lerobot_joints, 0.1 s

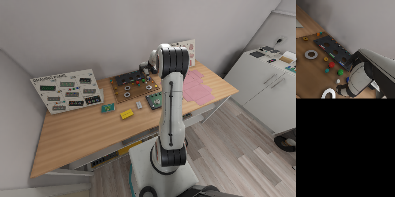R joints 20 31 90 28 36 -66, 742 -152 105, 0 1 -100, 98 18 1, 56, tips 22 14 177, 22 120 178, 9 62 105, -14 57 94, -30 56 85. Torso joints 471. Base. Camera 12 126 732, 58 -25 -78, -40 -92 0
{"j1.pos": 19.7, "j2.pos": 30.9, "j3.pos": 90.3, "j4.pos": 27.7, "j5.pos": 35.7, "j6.pos": -66.5, "grip.pos": 41, "thumb_x.pos": 21.8, "thumb_y.pos": 13.6, "thumb_z.pos": 176.9, "index_x.pos": 21.5, "index_y.pos": 119.6, "index_z.pos": 177.8, "middle_x.pos": 8.7, "middle_y.pos": 61.6, "middle_z.pos": 105.1, "ring_x.pos": -13.9, "ring_y.pos": 57.2, "ring_z.pos": 93.6, "little_x.pos": -29.9, "little_y.pos": 55.6, "little_z.pos": 84.8, "t1.pos": 470.8, "forward.pos": 0.0, "left.pos": 0.0, "turn_left.pos": 0.0}

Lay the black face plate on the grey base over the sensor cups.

{"j1.pos": 15.6, "j2.pos": 35.4, "j3.pos": 83.2, "j4.pos": 21.6, "j5.pos": 34.5, "j6.pos": -55.5, "grip.pos": 41, "thumb_x.pos": 21.7, "thumb_y.pos": 13.4, "thumb_z.pos": 176.9, "index_x.pos": 21.6, "index_y.pos": 119.8, "index_z.pos": 177.8, "middle_x.pos": 8.7, "middle_y.pos": 61.6, "middle_z.pos": 105.2, "ring_x.pos": -14.1, "ring_y.pos": 57.2, "ring_z.pos": 93.5, "little_x.pos": -30.3, "little_y.pos": 55.7, "little_z.pos": 84.6, "t1.pos": 470.8, "forward.pos": 0.0, "left.pos": 0.0, "turn_left.pos": 0.0}
